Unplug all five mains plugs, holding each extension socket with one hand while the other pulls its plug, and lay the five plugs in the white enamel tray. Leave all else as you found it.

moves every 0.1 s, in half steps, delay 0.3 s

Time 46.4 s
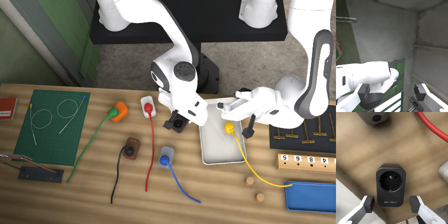C566 R486752357493599488414500551046e432649451 L525700346413450503550413498076e585652435

R451478515504464500500
R451482517504464500500
R449488515504466500500
R449490515504466500500
R449494515504466500500
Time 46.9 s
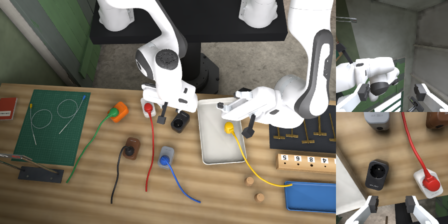C566 R473746361497599489402499520046e423640457 L525700346413450503550413498076e585652435

R449496517504466500500
R449502517504466500500
R453508514504470500500
R460512510504476500500
R472514505502486500500
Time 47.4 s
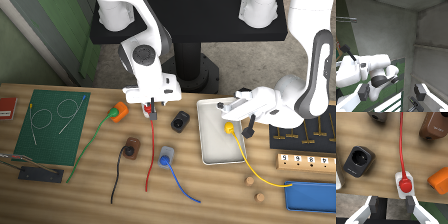C566 R461744365500600491401499489046e416635462 L525700346413450503550413498076e585652435

R484516503500494500500
R492512502
hold
hold
L500500500
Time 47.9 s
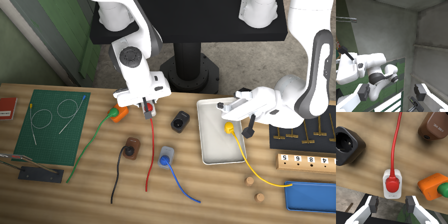C566 R454748367502600493403500477046e413634462 L525700346413450503550413498076e585652435

R500502500500500500497
R502514500
R502528500
R502544500
R500550498
R500542498
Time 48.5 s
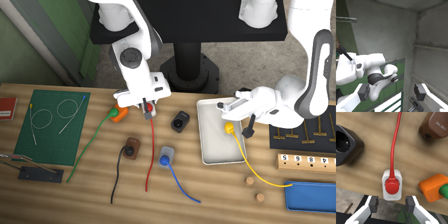C566 R454752367501600493403500477044e413635460 L525700346413450503550413498076e585652435

R500524498500498500500
R500510500
R500504500
hold
hold
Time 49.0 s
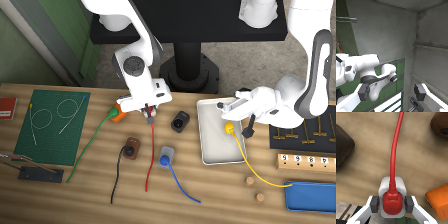C566 R454760367501600493403500476043e414639455 L525700346413450503550413498076e585652435

R500500500500500500460
R500500500500500500460
R500500500500500500460
R500502500500500500465
hold
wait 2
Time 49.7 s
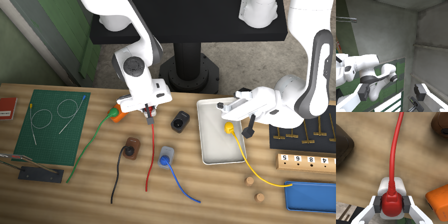C566 R454760367501600493403500476033e414639455 L525700346413450503550413498076e585652435

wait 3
R500482500
R500460500
R502426498500500498500
R506406498502502496500
R512394493507502486500
R522396491513500475500
R527400487516502467500
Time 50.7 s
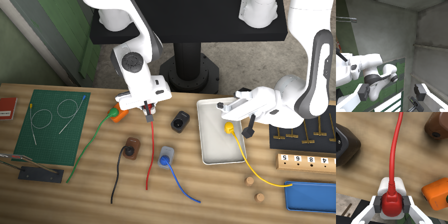C566 R455749367503600493403501476033e413634462 L525700346413450503550413498076e585652435

R537404484518502465500
R547408478518502465500
R553414475516500465500
R559420473516500463500
R564426469516502463500
